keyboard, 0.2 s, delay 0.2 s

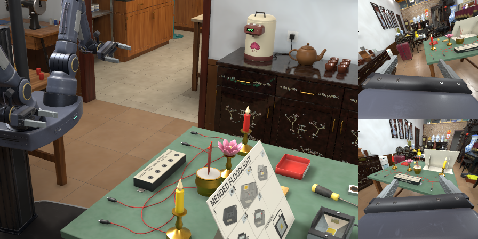R -461 691 1564, 99 7 -12, -11 -11 -99, 110. L -271 645 2297, 90 7 -44, -43 33 -84, 110. Base. Camera 1722, 1 40 92, 100 -2 0

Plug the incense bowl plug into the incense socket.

B 50 -4 -1.7
